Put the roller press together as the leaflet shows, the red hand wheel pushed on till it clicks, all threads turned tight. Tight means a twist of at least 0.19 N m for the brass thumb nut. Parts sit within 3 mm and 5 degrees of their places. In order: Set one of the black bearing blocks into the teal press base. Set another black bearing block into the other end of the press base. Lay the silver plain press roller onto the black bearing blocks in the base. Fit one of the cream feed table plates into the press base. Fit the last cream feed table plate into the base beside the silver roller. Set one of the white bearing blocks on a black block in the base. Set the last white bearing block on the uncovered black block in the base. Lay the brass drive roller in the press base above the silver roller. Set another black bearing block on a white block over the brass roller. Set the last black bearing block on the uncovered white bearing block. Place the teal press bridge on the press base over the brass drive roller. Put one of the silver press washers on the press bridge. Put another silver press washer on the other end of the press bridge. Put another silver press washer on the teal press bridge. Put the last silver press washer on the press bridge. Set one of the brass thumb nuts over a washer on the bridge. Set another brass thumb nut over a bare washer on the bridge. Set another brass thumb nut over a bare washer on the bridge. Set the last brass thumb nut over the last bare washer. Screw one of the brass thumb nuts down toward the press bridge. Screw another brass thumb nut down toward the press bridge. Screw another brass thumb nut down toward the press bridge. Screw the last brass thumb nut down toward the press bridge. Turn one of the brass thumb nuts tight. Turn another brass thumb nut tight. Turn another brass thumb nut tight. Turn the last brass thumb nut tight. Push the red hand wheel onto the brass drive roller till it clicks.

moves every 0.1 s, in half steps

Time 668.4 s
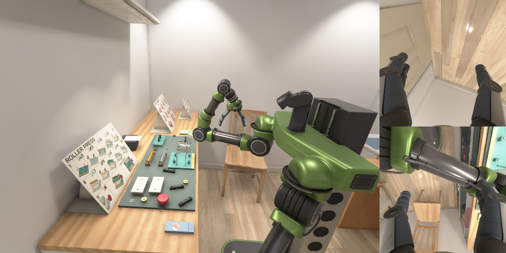C522 R568599512501600500400501507126t500425646i512574647m488574647e525623530 L475719262464588468593533487126t500575645i512426647m488426647e546685332

R502500500 L502498500
R502498502 L502496500
R502494502e498496498 L502492500e498492500
R502486502e500488498 L502484500e498484500
R502476500e498480498 L502474500e498476500
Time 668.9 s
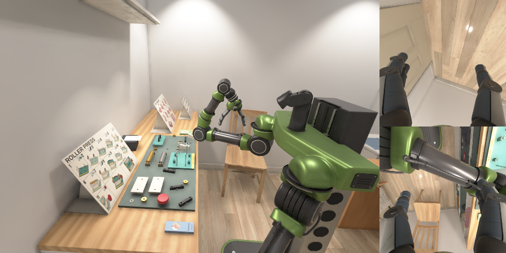C522 R568598512501600500400501507126t500425646i512574647m488574647e525622530 L476718262464588468593533487126t500575645i512426647m488426647e546684332

R504468500e498470498 L502466500e498466500
R504460500e498462498 L502458500e498458500
R502450500e498454498 L502450500e498450500
R502442502e498446498 L502442502e498444500
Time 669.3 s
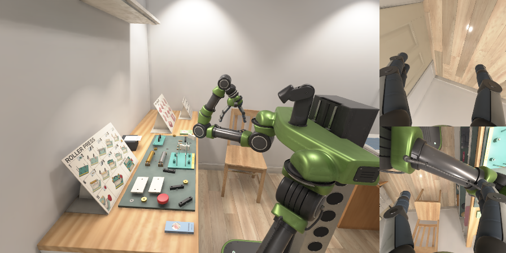C522 R568591512501600500400501507126t500425646i512574647m488574647e525616530 L476711262464588468593533487126t500575645i512426647m488426647e546679332

R502434502e498438498 L502434502e498440500
R502430502e498432498 L500428502e496438498
R504436500e498438498 L500434500e496440498
R502440500e498442498 L500438500e498442500
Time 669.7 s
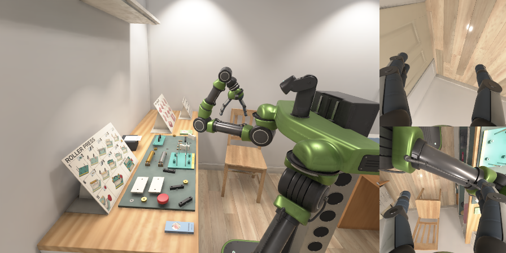C522 R568581512501600500400501507126t500425646i512574647m488574647e525606530 L475701262464588468593533487126t500575645i512426647m488426647e546669332

R502444500e498446498 L502442500e498444500
R502444500e498446498 L502442500e498444500
R502446502e498448498 L502444500e500444500
R504444502e498446498 L502444500e500444500
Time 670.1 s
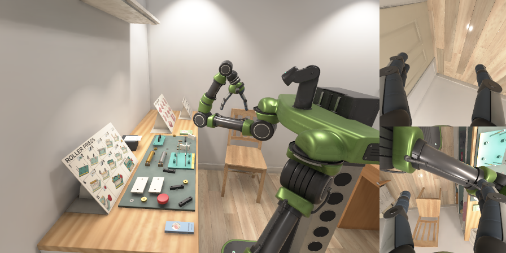C522 R568572512501600500400501507126t500425646i512574647m488574647e525597530 L475692262464588468593533487126t500575645i512426647m488426647e546661332

R504446502e500448498 L502444502e500444500
R504442500e498446498 L502442502e498444500
R502446500e498450496 L502446502e500444500
R502444500e498446496 L502442500e498442500
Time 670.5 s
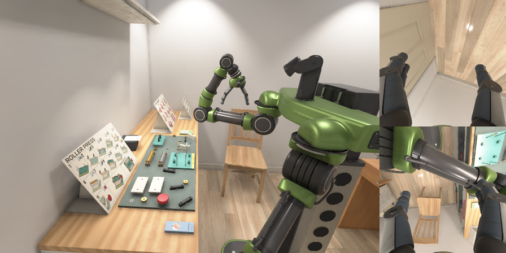C522 R568564512501600500400501507126t500425646i512574647m488574647e525589530 L475685262464588468593533487126t500575645i512426647m488426647e546652332

R502444502e498448496 L502444500e498442500
R502444502e498448498 L502442500e498442500
R502444502e498448498 L502442500e498442500
R502444500e498448498 L502442500e498442500
